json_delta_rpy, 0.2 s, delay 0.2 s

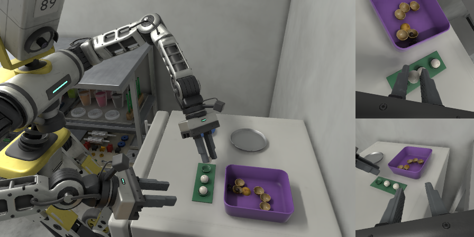R 513 -246 988, 76 49 -43, 57 -82 7, 38. L 577 -35 921, 39 -45 -80, -60 -79 15, 21. Base. Camera 651 -635 1467, -22 80 -56, 97 24 -3

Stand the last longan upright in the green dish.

{"left": {"position": {"x": -1.1, "y": 1.4, "z": -8.3}, "rotation": {"roll": 1.3, "pitch": -1.2, "yaw": -0.9}, "grip": 0.17}}
